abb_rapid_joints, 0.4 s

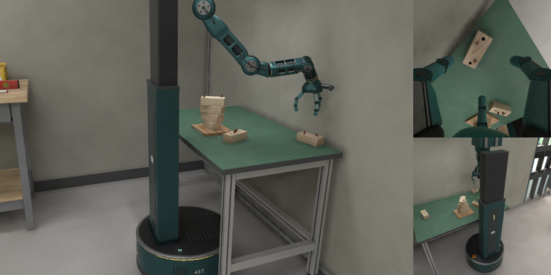R joints 21 36 64 27 -70 136, 608 -157 182, 0 0 -100, -94 -34 0, 116, tips 0 -66 153, 58 33 152, -57 33 153. Torso joints 761. Base. Camera -498 -1733 598, 32 90 -30, 95 -32 3
MoveAbsJ [21.4,36.4,63.7,26.8,-69.7,136.2], vmax, fine, tool0;
g_MoveTo 115.8;
Set_thumb [0.0,-66.1,152.6];
Set_index [57.5,33.2,152.2];
Set_middle [-57.2,33.0,152.5];
Set_torso [761.0];
Set_base [0.0,0.0,0.0];

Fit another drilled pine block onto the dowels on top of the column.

MoveAbsJ [21.4,36.4,64.8,26.6,-70.7,136.7], vmax, fine, tool0;
g_MoveTo 115.6;
Set_thumb [0.0,-66.4,152.1];
Set_index [57.6,33.5,152.1];
Set_middle [-56.7,33.3,152.5];
Set_torso [718.9];
Set_base [0.2,0.0,0.0];
